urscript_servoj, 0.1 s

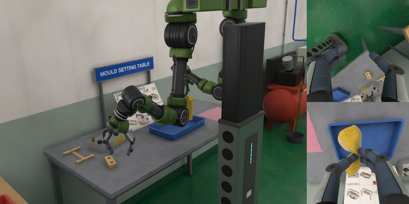R joints -7 3 114 -45 -111 -104, 469 -248 247, 3 -2 -100, -6 100 -2, 0, tips 0 -7 145, 12 8 148, -12 9 147. L joints 100 4 122 34 -100 136, 66 628 297, 0 0 -100, 74 67 0, 54, tips 0 36 145, 12 -35 146, -12 -36 146. Torso joints 830. Base. Camera -819 1254 833, 70 -65 -30, -69 -72 -5
servoj([-0.1209, 0.0502, 1.9823, -0.7783, -1.9295, -1.8180]) # right
rq_move(255) # right
set_thumb([0.000, -0.007, 0.145]) # right
set_index([0.012, 0.008, 0.148]) # right
set_middle([-0.012, 0.009, 0.147]) # right
servoj([1.7540, 0.0728, 2.1230, 0.5864, -1.7439, 2.3674]) # left
rq_move(145) # left
set_thumb([0.000, 0.036, 0.145]) # left
set_index([0.012, -0.035, 0.146]) # left
set_middle([-0.012, -0.036, 0.146]) # left
set_torso([0.830])
set_base([0.000, 0.000, 0.0000])

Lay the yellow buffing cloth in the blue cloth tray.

servoj([-0.0993, 0.1441, 1.8280, -0.7493, -1.9085, -1.7786]) # right
set_thumb([0.000, 0.022, 0.126]) # right
set_index([0.012, -0.019, 0.133]) # right
set_middle([-0.012, -0.015, 0.134]) # right
rq_move(146) # left
set_index([0.012, -0.035, 0.147]) # left
set_base([0.000, 0.000, -0.0001])
